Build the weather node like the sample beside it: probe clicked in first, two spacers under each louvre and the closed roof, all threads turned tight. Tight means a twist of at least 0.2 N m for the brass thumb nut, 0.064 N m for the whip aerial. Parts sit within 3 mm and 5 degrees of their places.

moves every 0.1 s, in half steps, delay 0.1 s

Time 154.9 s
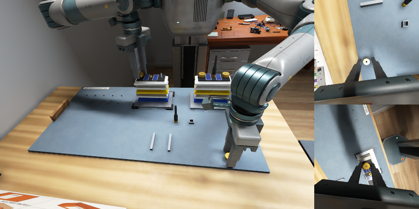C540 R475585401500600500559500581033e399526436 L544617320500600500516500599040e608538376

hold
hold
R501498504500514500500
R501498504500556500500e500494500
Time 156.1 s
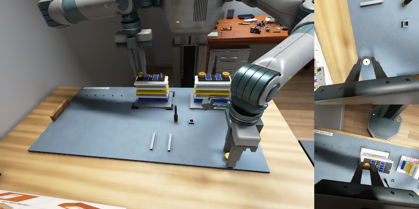C540 R475586401500600500598500478025e398525436 L544617320500600500516500599040e608538376

R503500503500658500500e501496497
R503500503500658500500
R503500503500660500500
R503500503500660500500
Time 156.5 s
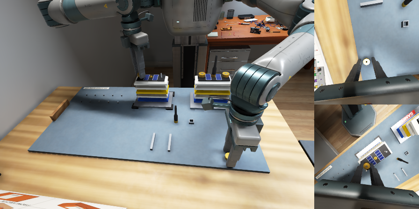C540 R475586401500600500557500418025e398524436 L544617320500600500516500599040e608538376

R503500503500660500500e501498497
R503500503500660500500
R503500503500660500500
R503500503500658500500e502494499
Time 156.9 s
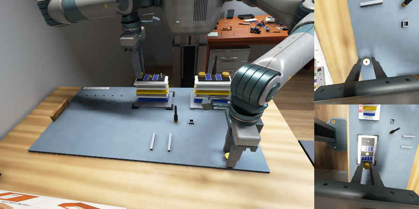C540 R475586401500600500465500406025e398524436 L544617320500600500516500599040e608538376

R503500503500658500500
R503500503500658500500
R503500503500658500500
R503500501500656500500
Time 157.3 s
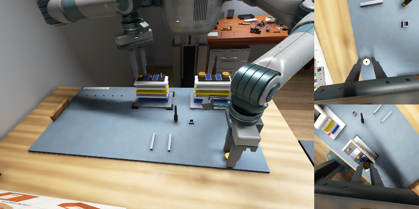C540 R475586401500600500406500466025e398523436 L544617320500600500516500599040e608538376

R503500501500656500500e500494500
R503500501500656500500
R503500501500658500500
R503500501500658500500
